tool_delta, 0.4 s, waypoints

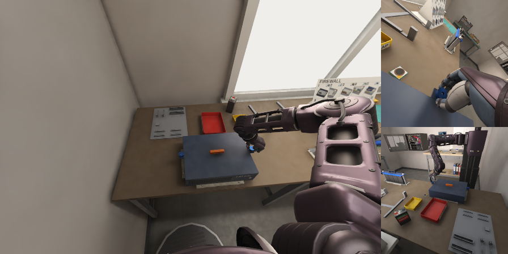R 307 559 360, 0 100 0, 100 0 -7, 17, tips 12 24 104, 20 54 106, 4 53 105, -8 34 48, -18 34 43. Base. Head -12 48. Camera 660, 0 74 67, 100 0 0

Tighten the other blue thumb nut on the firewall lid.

R501499500500500561486t504516496i499491497m501495497r500501499l500500500 B500500500 E501503
